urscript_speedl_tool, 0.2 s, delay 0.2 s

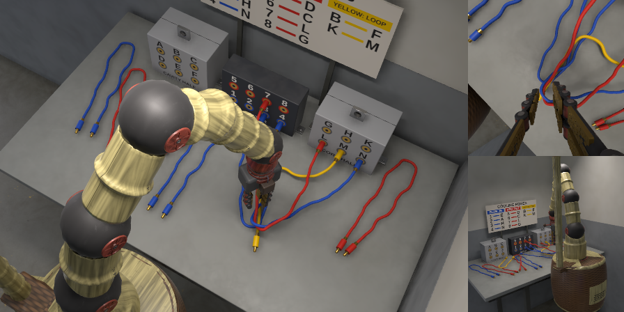R 86 1303 615, -1 100 1, 89 0 45, 26. Base. Camera 1450, 2 87 50, 100 -2 0

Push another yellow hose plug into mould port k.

speedl(in_tool([-0.083, 0.018, 0.149, -0.02, 0.02, 0.96]), a=5)
rq_move(205)
set_base([0.000, 0.000, 0.00])
